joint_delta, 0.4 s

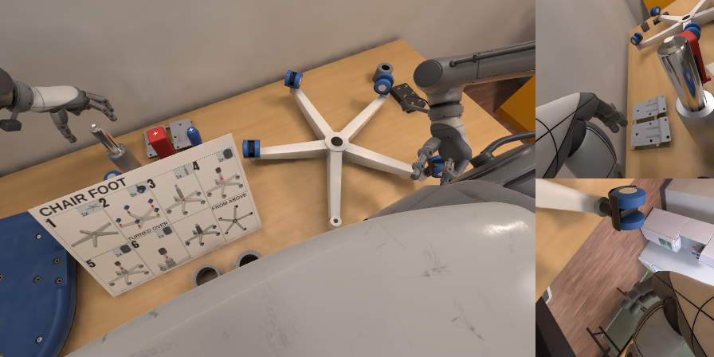R joints 11 98 -49 118 117 -95 116, 193 -477 202, -51 79 -35, -64 -62 -46, 80, tips 11 3 134, 26 99 135, 7 99 135, -11 44 71. L joints 70 54 -80 85 106 -40 -34, 714 195 190, 2 0 -100, -37 93 -1, 92, tips 10 3 134, 26 -105 136, 7 -105 135, -11 -43 72. Torso joints 773. Base. Camera 113 -29 733, 42 -21 -88, -44 -90 0

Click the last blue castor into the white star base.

R500501500500501499499501t500500500i500500500m500501500r500500499 L408492545449583435371499t500499500i500501500r500500500 T499 B500500500
